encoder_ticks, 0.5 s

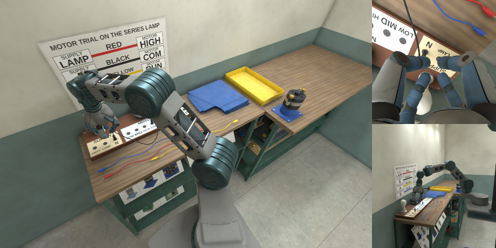R joints 23 -61 38 75 8 60 -48, 620 226 142, 14 3 -99, 17 98 5, 25, tips 0 -22 157, 22 0 157, 0 22 157, -22 0 157. Torso joints 579. Base. Camera 11 128 749, 60 -29 -74, -44 -90 0
2307,1350,2476,2896,2135,2736,1498,25,0,-22,157,22,0,157,0,22,157,-22,0,157,579,0,0,2048

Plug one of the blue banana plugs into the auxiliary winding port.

2321,1231,2470,2942,2027,2710,1237,25,0,-22,157,22,0,158,0,22,157,-22,0,157,579,0,0,2048
